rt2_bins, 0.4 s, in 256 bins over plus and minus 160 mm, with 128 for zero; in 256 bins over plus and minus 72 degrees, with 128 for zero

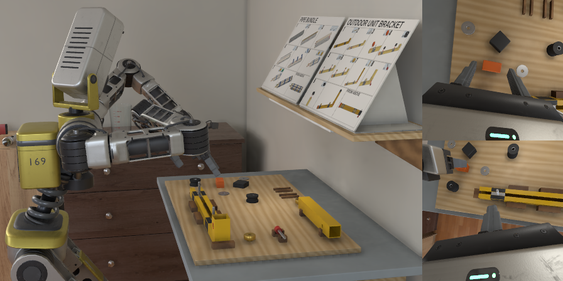R 346 81 949, 51 17 -84, 32 -95 0, 0. L 498 247 875, 54 -7 -84, -13 -99 0, 68. Base. Camera 109 -1802 1431, 18 96 -21, 98 -18 -1

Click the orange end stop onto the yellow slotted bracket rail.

0 128 128 128 128 128 128 255 135 126 101 127 128 129 97 128 128 128
